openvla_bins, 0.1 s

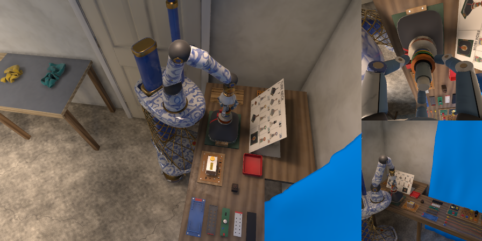R 270 -70 1349, 8 53 84, 61 64 -46, 56, tips 0 -35 147, 31 18 147, -30 18 147. Base. Camera 1366, -8 -53 -84

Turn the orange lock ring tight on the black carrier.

128 127 128 124 104 90 100 128 128 128 128 128 128 128 128 128 128 128 128
